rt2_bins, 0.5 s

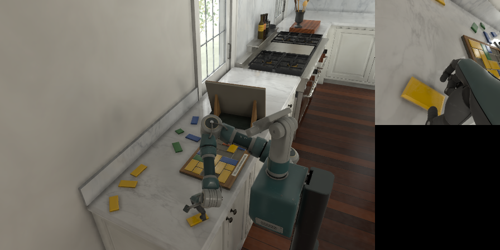R 358 78 42, 0 0 -100, 83 -56 0, 33, tips 15 14 109, 15 81 110, 6 44 74, -10 40 66, -22 39 59. Base. Camera -98 814 1110, 45 -70 -55, -86 -51 -6

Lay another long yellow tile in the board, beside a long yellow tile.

0 129 128 94 127 129 132 167 128 128 128 128 128 128 128 128 128 128 128 128 128 128 128 128 128 128
